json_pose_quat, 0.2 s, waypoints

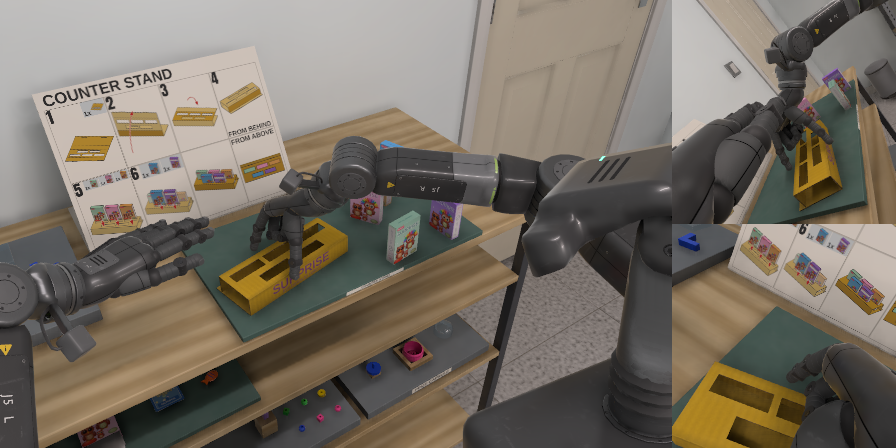R 617 174 60, -17 33 -93, 94 35 -5, 64, tips 16 -7 124, 15 100 125, 6 44 66, -10 42 59, -22 40 53. L 496 357 149, 23 -43 -87, -41 77 -49, 30, tips 55 -104 75, 27 -143 97, 4 -153 102, -17 -142 101, -40 -121 88. Base. Camera -110 377 697, 73 -32 -60, -40 -92 0
{"right": {"position": [0.617, 0.174, 0.060], "rotation": [0.170, -0.564, -0.803, -0.088], "gripper": 0.064, "thumb": [0.016, -0.007, 0.124], "index": [0.015, 0.100, 0.125], "middle": [0.006, 0.044, 0.066], "ring": [-0.010, 0.042, 0.059], "little": [-0.022, 0.040, 0.053]}, "left": {"position": [0.496, 0.357, 0.149], "rotation": [0.062, -0.235, 0.939, -0.243], "gripper": 0.030, "thumb": [0.055, -0.104, 0.075], "index": [0.027, -0.143, 0.097], "middle": [0.004, -0.153, 0.102], "ring": [-0.017, -0.142, 0.101], "little": [-0.040, -0.121, 0.088]}, "base": [0.000, 0.000, 0.000]}

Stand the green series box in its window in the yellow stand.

{"right": {"position": [0.615, 0.159, 0.072], "rotation": [0.180, -0.566, -0.799, -0.096], "gripper": 0.062, "thumb": [0.015, -0.003, 0.124], "index": [0.015, 0.096, 0.125], "middle": [0.006, 0.044, 0.075], "ring": [-0.010, 0.041, 0.067], "little": [-0.021, 0.039, 0.059]}, "left": {"ring": [-0.018, -0.145, 0.097], "little": [-0.040, -0.123, 0.085]}}
